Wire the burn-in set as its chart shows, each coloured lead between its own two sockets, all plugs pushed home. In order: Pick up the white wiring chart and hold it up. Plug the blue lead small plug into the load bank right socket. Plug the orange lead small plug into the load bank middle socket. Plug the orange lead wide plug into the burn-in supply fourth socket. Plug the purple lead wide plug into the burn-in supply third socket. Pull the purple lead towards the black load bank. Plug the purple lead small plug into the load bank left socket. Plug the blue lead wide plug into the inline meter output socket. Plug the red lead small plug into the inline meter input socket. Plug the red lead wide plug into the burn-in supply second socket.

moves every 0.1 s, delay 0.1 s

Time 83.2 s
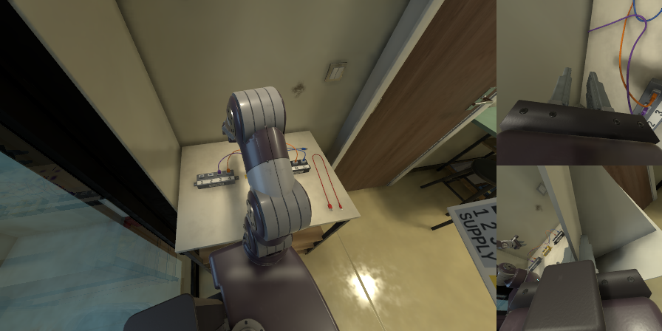C552 R646601217511522597584550480007e587549180 L484630407492569572499572430028e503544315 E570552

L511502546498518524500
L511504543498517523500
L509512535496517524500e507523529
Re500499499 L506522526493516524500e508529524
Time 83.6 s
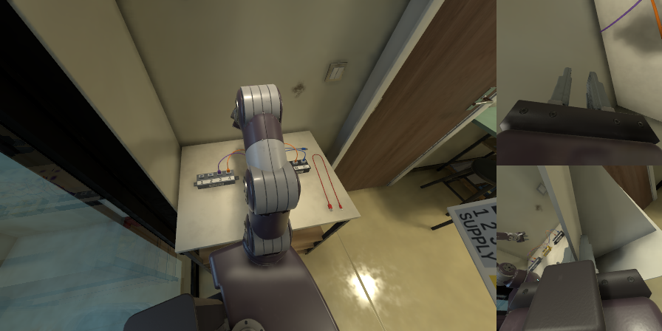C552 R646601217511522597584550479007e587549180 L490632427487570571455559433028e505551330 E570552

L503532516491515523500e508529522
L502538509490514523500e508528523
L502540506489513522500e509530523
L501539505490512520500e508530520
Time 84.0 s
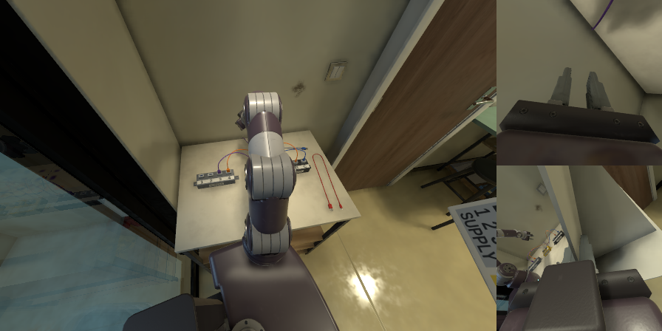C552 R646600217511522597584550479007e587548180 L492645435477573565424528442028e508562341 E570552

Re500501500 L501533504492510515500e506527516
L501524503495507510500
L500513501498503505500
hold
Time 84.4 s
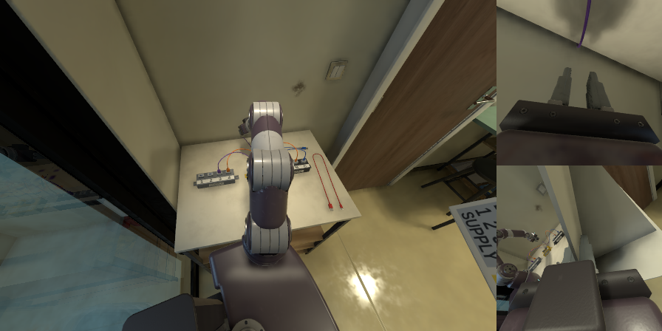C552 R646599217511522597584550479007e587548179 L493659437469574559412502452028e511573348 E570552

L499499498500500500500
hold
hold
hold
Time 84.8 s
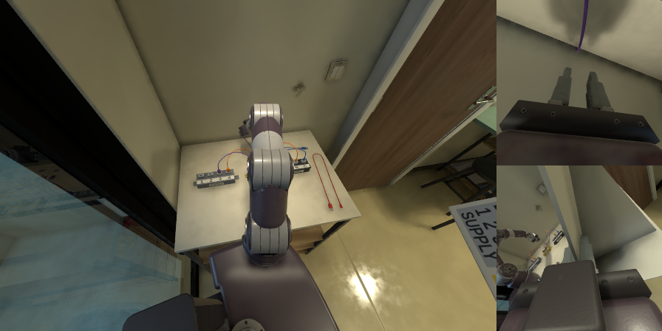C552 R646599217511522597584550479007e587548179 L493661437468574559412500452028e511574349 E570552

hold
hold
L498499499
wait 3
L503514500500502500500
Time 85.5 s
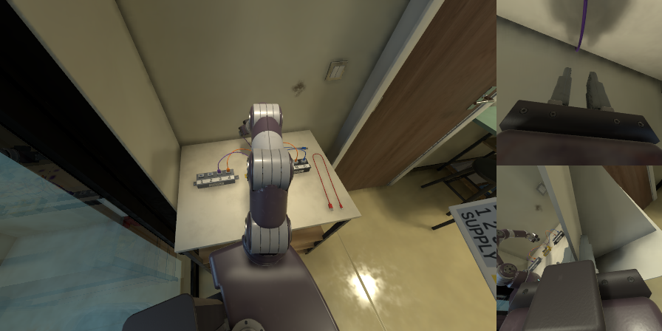C552 R646599217511522597584550479007e587548180 L493661437468574559412500452028e511574349 E570552

L505530501500504500500
L505533501500503500500
L503528501
L502519500
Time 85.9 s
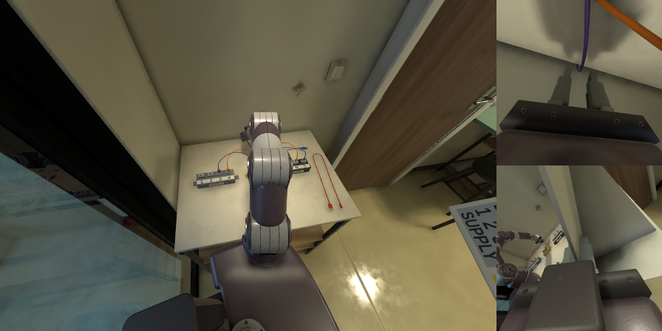C552 R646599217511522597584550479007e587548179 L495672438470574560410500456028e511582351 E570552

L500509499
L500503498
hold
hold
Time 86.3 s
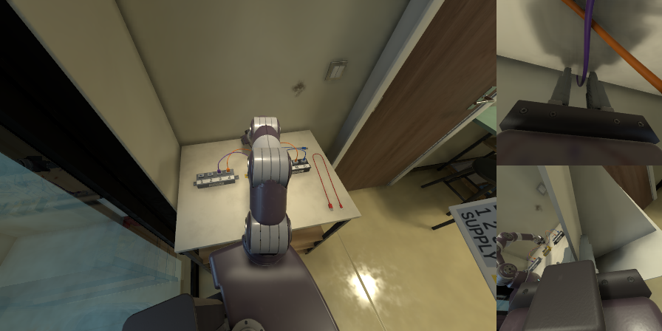C552 R646599217511522597584550479007e587548180 L495677438470574560410500456028e512587352 E570552

L499498500500500499472
hold
hold
hold
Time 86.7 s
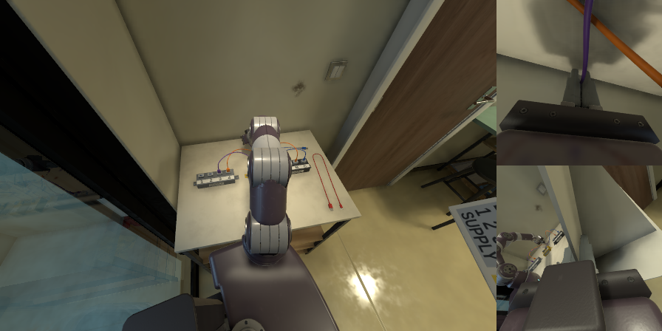C552 R646599217511522597584550479007e587548179 L495677438471575560410501456007e511587352 E570552

hold
hold
L499494499500500501500
L498487499
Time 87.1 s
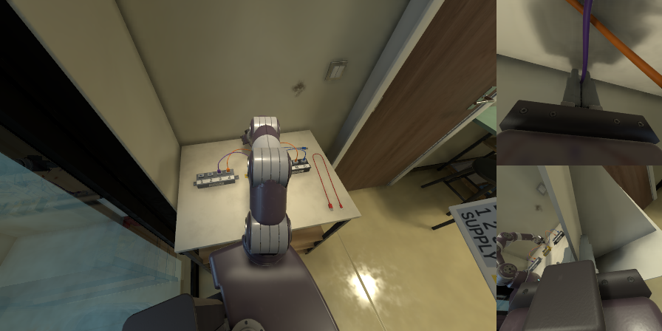C552 R646599217511522597584550479007e587548179 L495677438471575560410500456007e511587352 E570552

L499480499
L499474499
L499471498
L499470498
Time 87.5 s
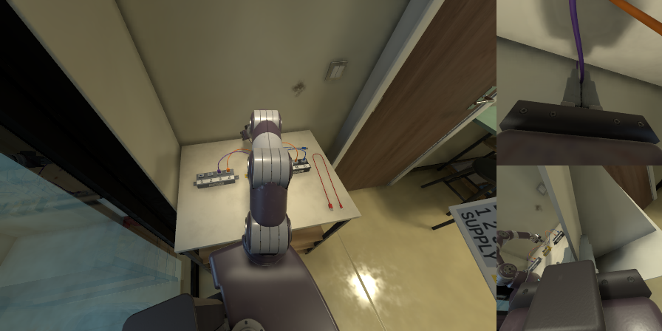C552 R646599217511522597584550479007e587548179 L495667438470574560410500456007e511580351 E570552

L500470498500502500500
L502471497500504500500
L503471497500507500500
L506473496500511500500
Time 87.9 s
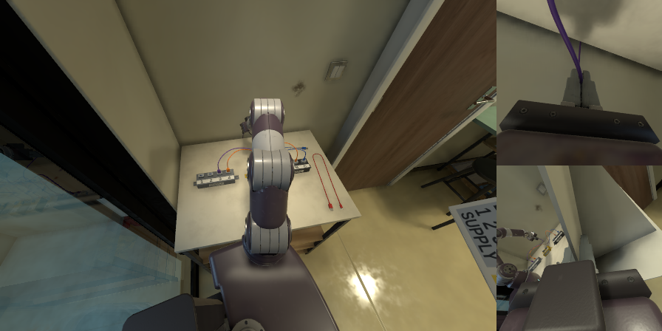C552 R646599217511522597584550479007e587548179 L496654437473574562408500460007e511569348 E570552

L514479494499518499500
L520486492499522499500
L514492495500515499500
hold
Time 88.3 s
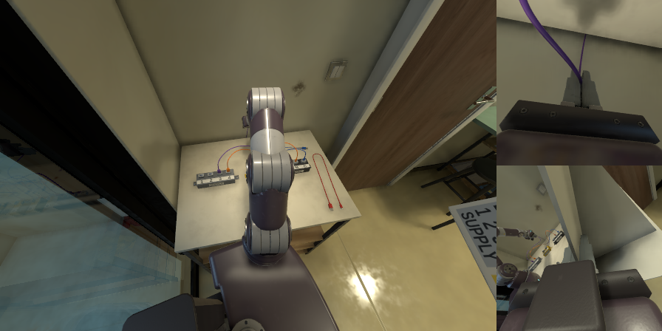C552 R646599217511522597584550479007e587548180 L502646435489574566401499485007e509560344 E570552

L500500499500501500500
hold
hold
hold
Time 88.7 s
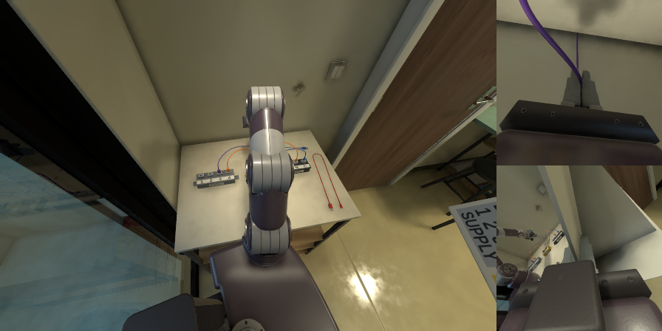C552 R646599217511522597584550479007e587548179 L503646435491574566401500487007e509559343 E570552

hold
hold
hold
hold
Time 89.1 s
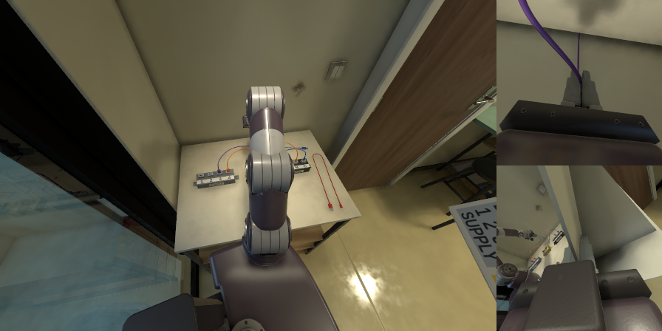C552 R646599217511522597584550479007e587548180 L503646435491574566401500487007e509559343 E570552

hold
hold
hold
hold
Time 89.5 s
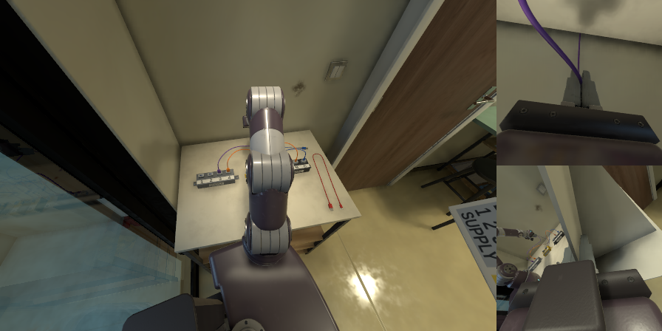C552 R646599217511522597584550479007e587548180 L503646435491574566401500487007e509559343 E570552

hold
hold
L502487499502504500500
L505475500504508500500
L507470498504510499500
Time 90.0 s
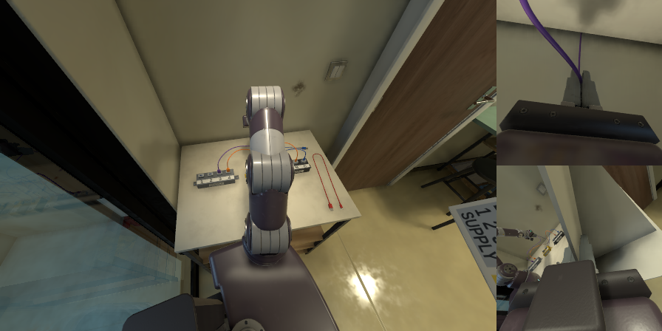C552 R646599217511522597584550479007e587548179 L503644435493573568401499490007e509558342 E570552

L509470499504513499500
L512476499504516500500
L516483498503518499500
L524489497501520499500
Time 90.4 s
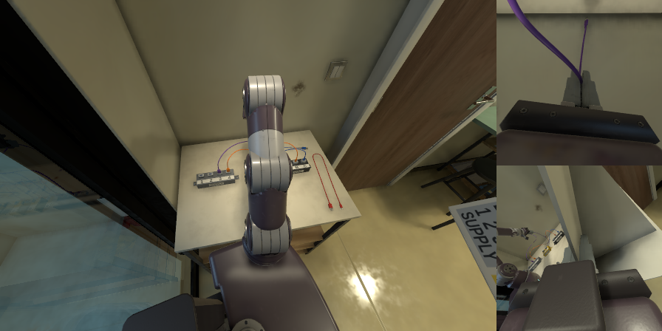C552 R646599217511522597584550479007e587548180 L508632435506569572400499509007e507550338 E570552

L531496495499522500500
L535498495499524500500
L537499495499526499500
L537501494499526499500
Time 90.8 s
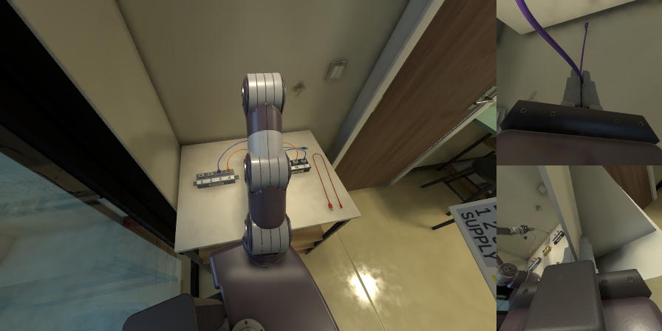C552 R646599217511522597584550479007e587548180 L521629434529569567409499541007e507549339 E570552

L536503493499526500500
L535505493499526500500
L534506493499525500500
L531508494499522500500
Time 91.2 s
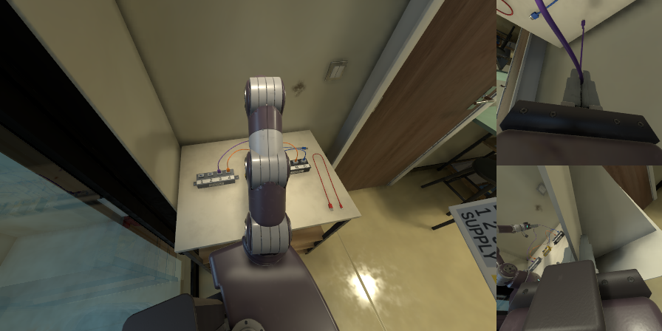C552 R646599217511522597584550479007e587548180 L537631431552570549431499573007e509554344 E570552

L527509495500518499500
L521508496500510499500
L514505497500503500500
L507502497
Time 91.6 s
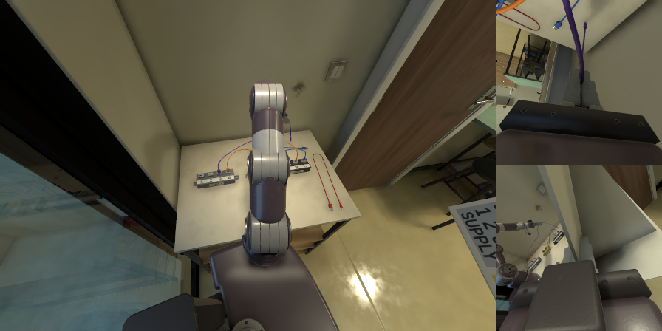C552 R646599217511522597584550479007e587548179 L549635429562571534452500588007e512560349 E570552

hold
hold
hold
hold
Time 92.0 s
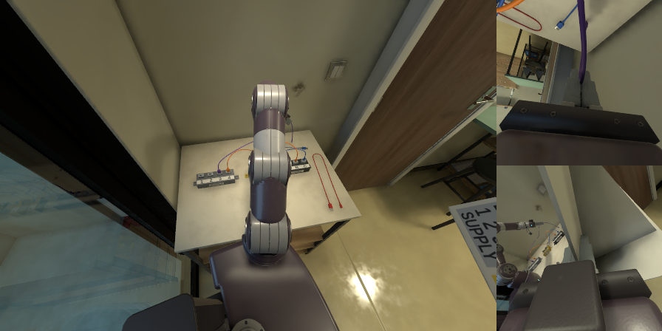C552 R646599217511522597584550479007e587548180 L551636429562571534453500588007e513561349 E570552

L498504499
L497510498
L492513496
L486514493
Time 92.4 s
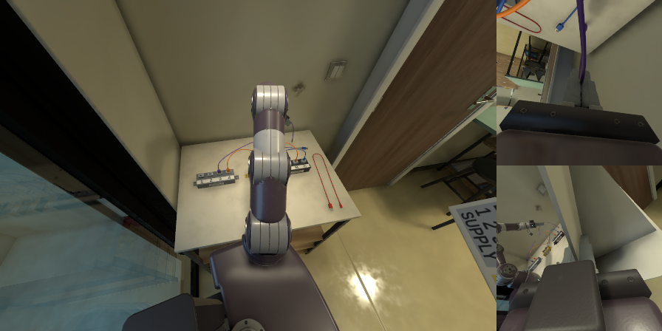C552 R646599217511522597584550479007e587548180 L551638429562571534453500588007e512562350 E570552

L480518489499500501500
L475523486
L474527485499500502500
L475530487499500502500
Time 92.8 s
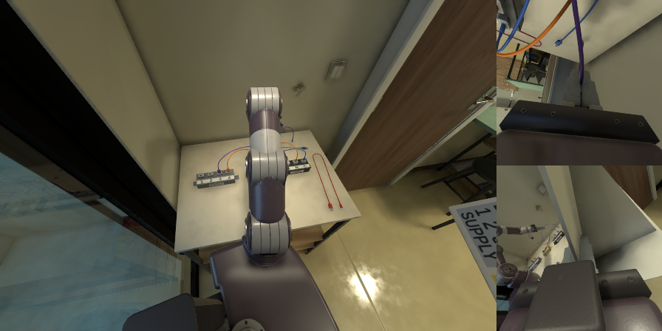C552 R646599217511522597584550479007e587548180 L543647425562571533453500588007e508563351 E570552

L480535489499500502500
L486538492499500502500
L493536496499500502500
L499532498499500503500
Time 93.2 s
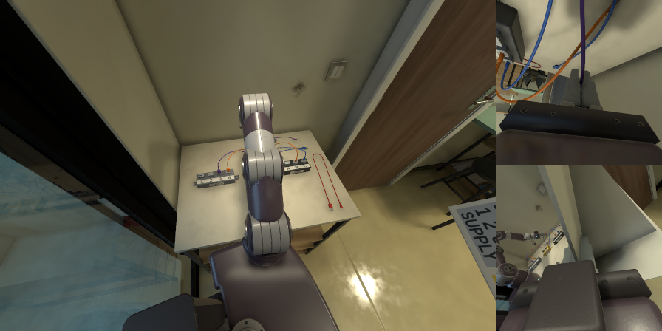C552 R646599217511522597584550479007e587548180 L534662421560574532453500588007e504570354 E570552

L501523499499500503500
L500515499499500502500
L500507499
hold
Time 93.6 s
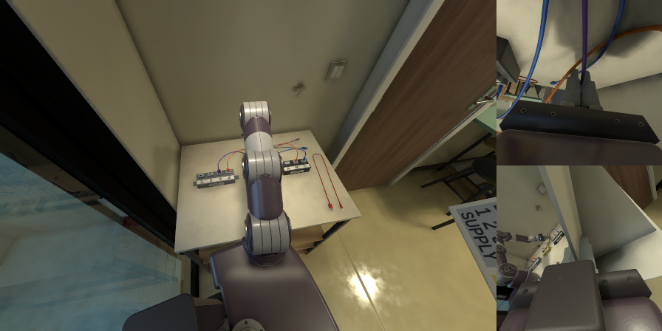C552 R646599217511522597584550479007e587548179 L534674420557576530453500588007e504578357 E570552

L499498499
hold
hold
hold
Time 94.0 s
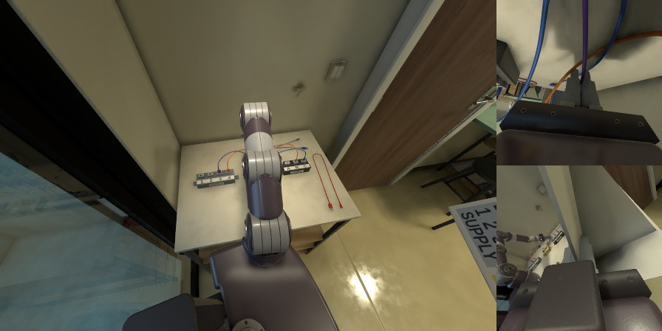C552 R646599217511522597584550479007e587548180 L534675420557577530453500588007e504578358 E570552

hold
hold
hold
hold
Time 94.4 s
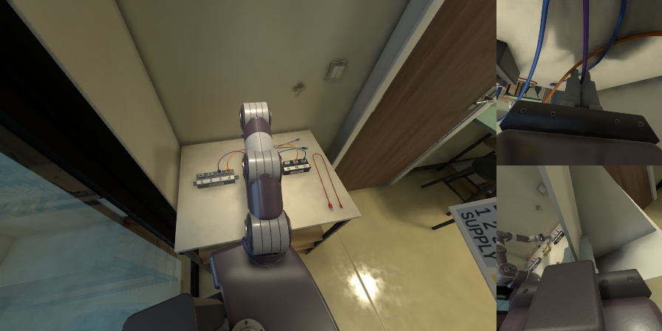C552 R646599217511522597584550479007e587548179 L534675420557577530453500588007e504578358 E570552

hold
hold
hold
hold
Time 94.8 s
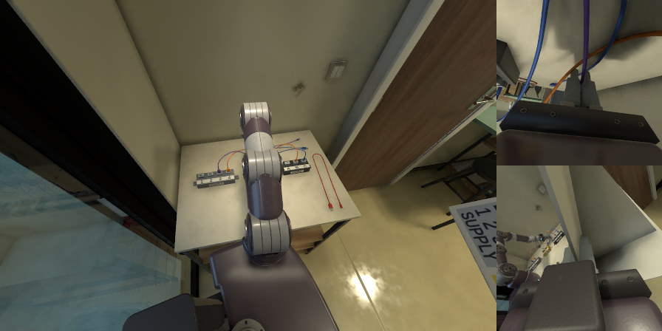C552 R646599217511522597584550479007e587548179 L534675420557577530453500588007e504578358 E570552

hold
hold
hold
hold
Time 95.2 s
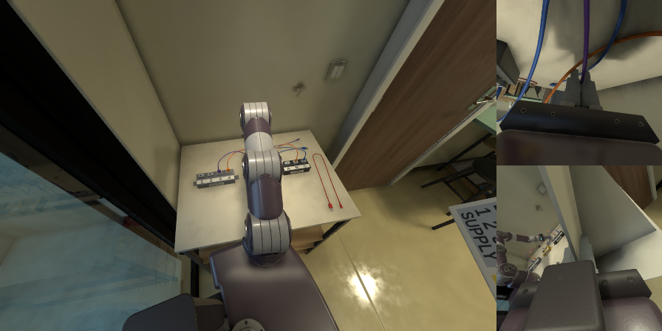C552 R646599217511522597584550479007e587548179 L534675420557577530453500588007e504578358 E570552

hold
hold
hold
hold
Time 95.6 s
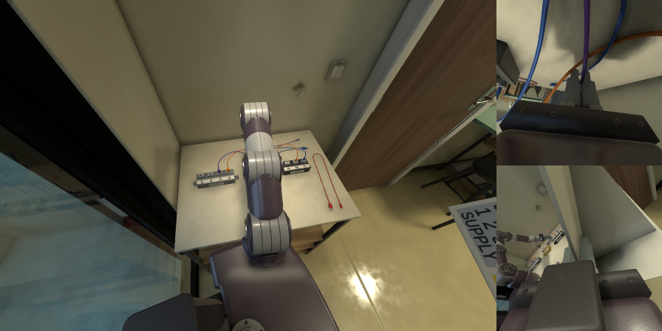C552 R646599217511522597584550479007e587548179 L534675420557577530453500588007e504578358 E570552

hold
hold
hold
L499499499500500500510
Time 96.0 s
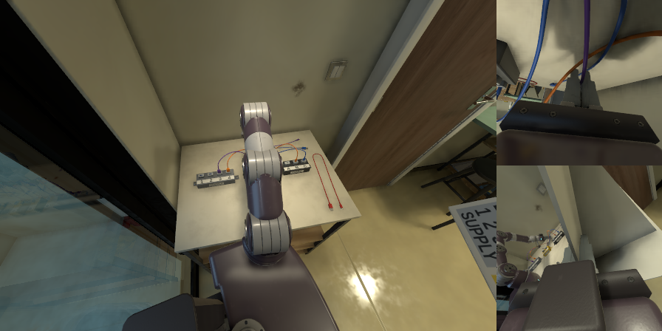C552 R646599217511522597584550479007e587548179 L534675420557577530453500588007e504578358 E570552

hold
hold
hold
L500494500
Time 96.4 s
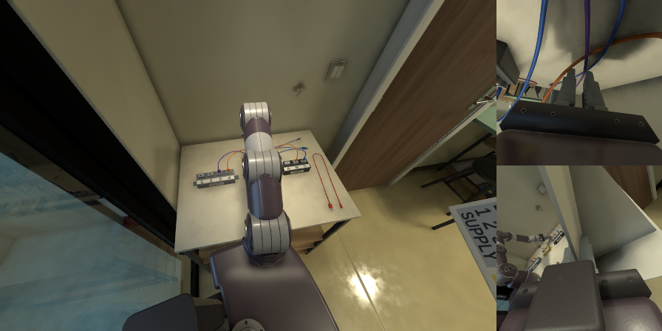C552 R646599217511522597584550479007e587548179 L534675420557577530453500588017e504578358 E570552

L500486502500499500500
L501477504500499501507
L501470505500499501500
L504468508499499501500
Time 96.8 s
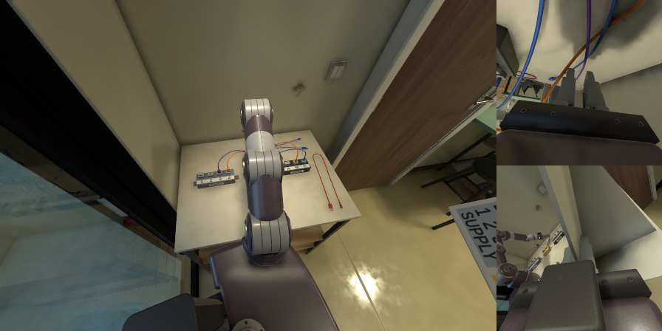C552 R646599217511522597584550479007e587548179 L535668422556577531452500588024e505575356 E570552

L509472510499499501500
L517479513500499501500
L526487516500499501500
L534494518499499501500
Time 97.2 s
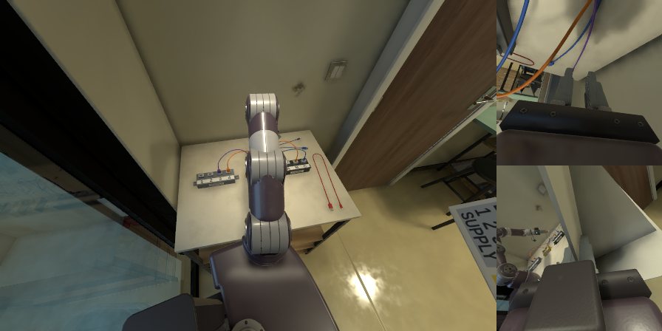C552 R646599217511522597584550479007e587548180 L541657427554578531450500587024e509569354 E570552

L538498520500498501500
L540500520500498501500
L539501519500499501500
L535507517500499501500
